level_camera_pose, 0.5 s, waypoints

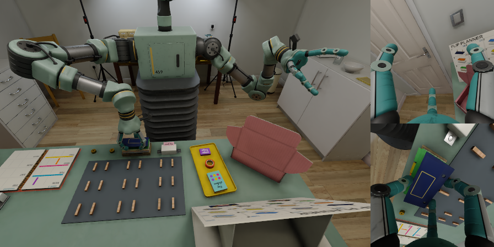R -222 557 521, 0 100 -5, 7 -5 -100, 65, tips 0 -51 146, 30 18 148, -31 18 148. L 441 233 534, 29 7 -96, -95 -7 -29, 142, tips 0 82 147, 71 -41 147, -71 -41 147. Base. Camera 627, 1 64 77, 100 -1 0
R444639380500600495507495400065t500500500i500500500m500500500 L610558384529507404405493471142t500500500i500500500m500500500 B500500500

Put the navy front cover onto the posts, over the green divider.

R444641383500600496507496400050t500503500i498498500m502498500
